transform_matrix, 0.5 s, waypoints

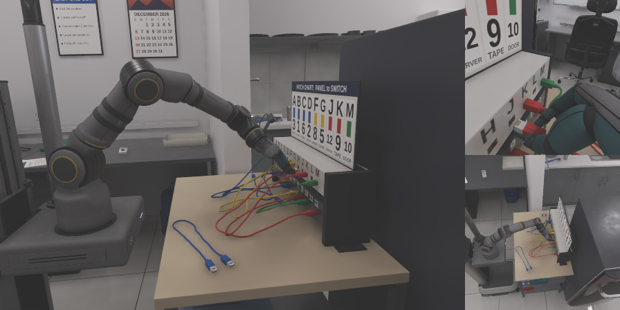R 613 30 147, 63 0 -78, 0 -100 0, 4, tips 14 27 104, 13 50 105, 6 38 54. Base. Camera 361 -788 394, 11 97 -23, 99 -12 -3
matrix: 0.780 0.004 0.626 0.613 0.003 -1.000 0.003 0.030 0.626 -0.001 -0.780 0.147; gripper: 0.004; thumb: 0.014 0.027 0.104; index: 0.013 0.050 0.105; middle: 0.006 0.038 0.054
base: 0.000 0.000 0.000

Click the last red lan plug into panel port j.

matrix: 0.782 0.003 0.624 0.606 0.001 -1.000 0.002 0.028 0.624 -0.001 -0.782 0.148; gripper: 0.000; thumb: 0.015 0.033 0.102; index: 0.014 0.044 0.103; middle: 0.005 0.038 0.053
base: 0.004 0.001 0.000
